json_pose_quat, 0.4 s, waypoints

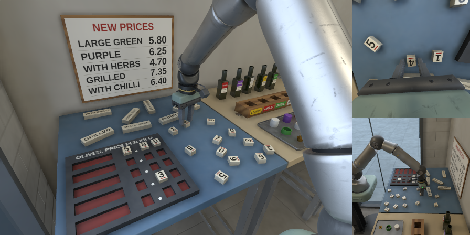R 600 -82 27, 1 0 -100, -23 97 0, 35. Base. Camera 53 264 413, 76 -42 -50, -47 -88 2
{"arm": {"position": [0.600, -0.082, 0.027], "rotation": [0.003, -0.117, 0.993, 0.000], "gripper": 0.035}, "base": [0.000, 0.000, 0.000]}

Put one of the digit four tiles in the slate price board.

{"arm": {"position": [0.599, -0.082, 0.022], "gripper": 0.017}}
